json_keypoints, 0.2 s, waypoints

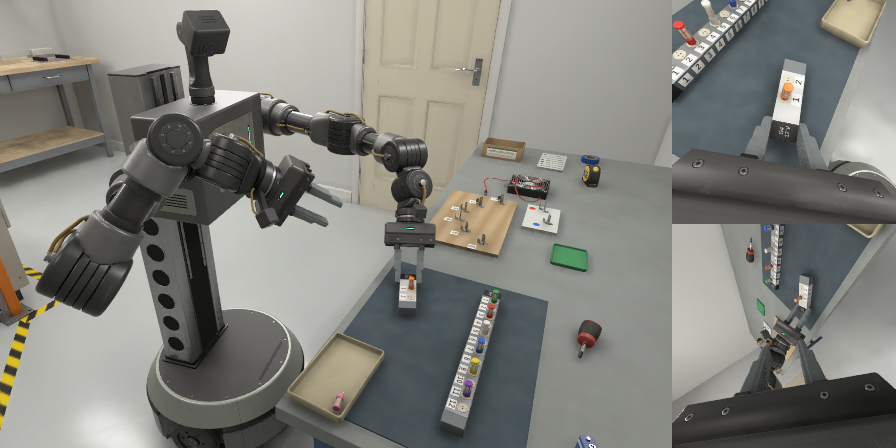R 502 -342 225, 66 52 -55, -53 -20 -83, 36. L 646 -215 21, 12 -63 -77, -99 -11 -6, 34. Camera 714 -1014 571, -25 85 -47, 96 28 0
{"right": {"points": [422.9, -404.3, 290.7, 516.9, -336.9, 248.1, 487.4, -348.0, 202.0]}, "left": {"points": [632.4, -139.3, 112.7, 619.4, -218.3, 19.3, 673.2, -212.2, 22.4]}}

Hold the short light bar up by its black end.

{"right": {"points": [426.8, -394.2, 296.1, 519.4, -328.5, 248.3, 486.5, -338.1, 204.2]}, "left": {"points": [627.3, -135.8, 130.3, 619.2, -214.4, 37.3, 663.3, -209.4, 39.8]}}
